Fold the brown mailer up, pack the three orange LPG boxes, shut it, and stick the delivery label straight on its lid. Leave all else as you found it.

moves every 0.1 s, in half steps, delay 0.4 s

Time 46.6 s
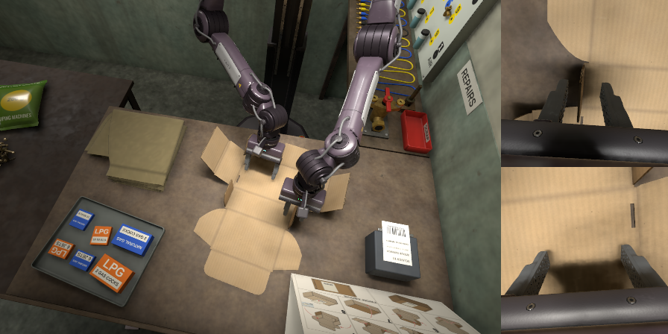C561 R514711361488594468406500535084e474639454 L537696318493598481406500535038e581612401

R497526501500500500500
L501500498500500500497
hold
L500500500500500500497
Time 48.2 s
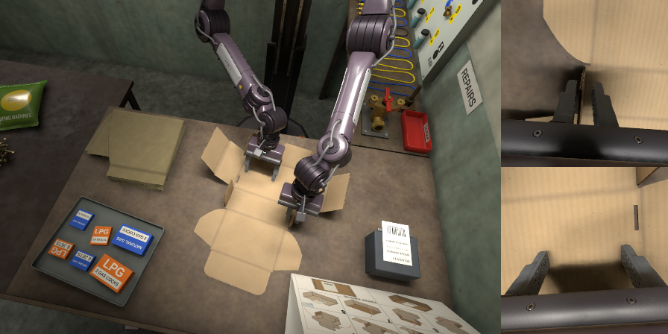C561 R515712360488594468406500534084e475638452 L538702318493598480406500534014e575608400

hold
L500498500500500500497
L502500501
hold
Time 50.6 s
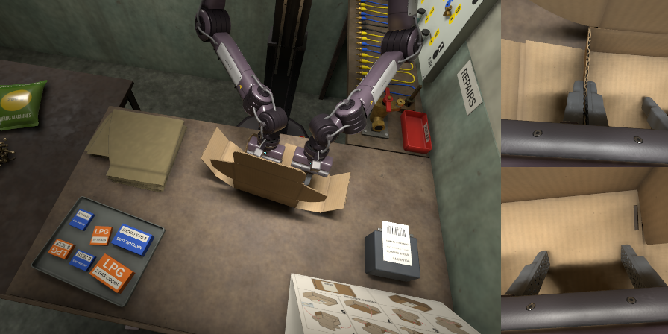C561 R515712360488594467406500533084e475638452 L547703344487592463406500534003e613632425

R496502505498492504500 L502526505484502505500
R495474506496480509469 L503528504487502505500
R494436513494464517500 L503524504
R493410519495452524464
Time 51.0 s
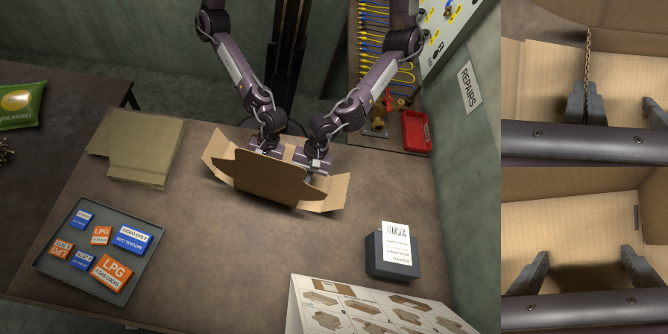C561 R515712360488594467406500533084e475638452 L547704345485589457406500533002e617632427

R491414527499440529500
R490428533504432533489 L504522502500502500500
R490442538507430535500
R488450539512428535500
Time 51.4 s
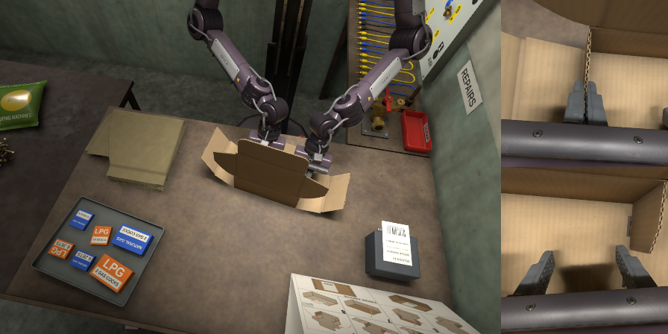C561 R514698363486590460401486503050e466637454 L547704345483585451406500533002e620632429

R479464534512428535500
R470480530512428535500
R462498528515428534500e480496508
R460512523514434531500e473490500
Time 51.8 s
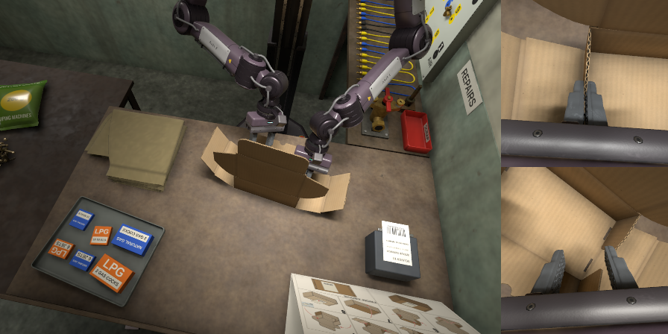C561 R511685371486589457421464451046e458636458 L547704345482585451406500533002e621632429

R472524511510456520500e470484492
R487530505506480510500
R494522495505494503500
R496510485505500498500
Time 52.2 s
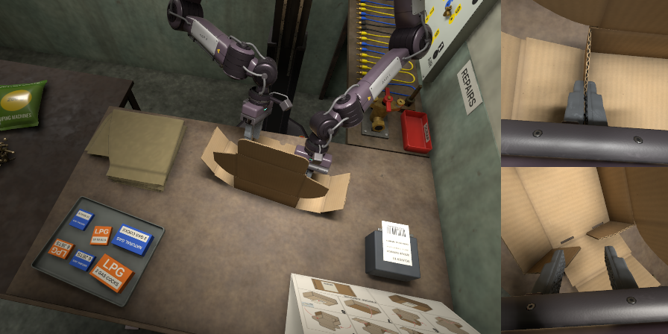C561 R504685377486590458461456419046e452635460 L547704345482585451406500533002e621632429

R494508479511502496500
R491510473513502495500
R491514469514502494500
R492518467514502494500
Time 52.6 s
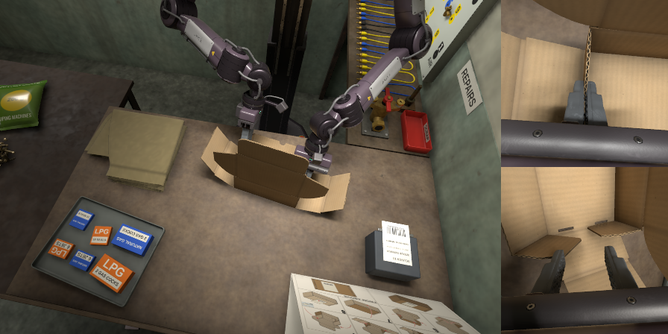C561 R502689375487591461471459414046e451633458 L547704345482585451406500533002e621632429

R491520469516500495500
R489522472516500495500
R492524476513502495500
R491524478511502496500
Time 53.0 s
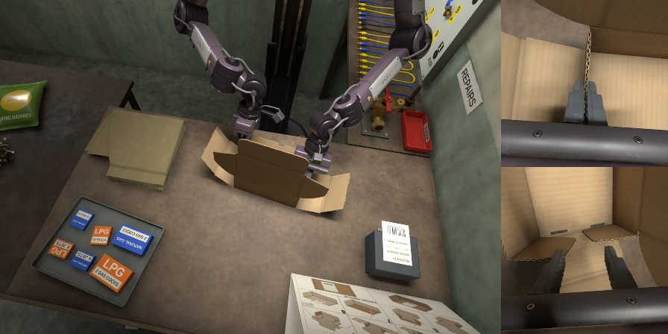C561 R500690369490595471469469410046e461636454 L547704345482585451406500533002e621632429

R489526481508502497500
R491526487505502498500 L498524504
R492524489502504501497
hold
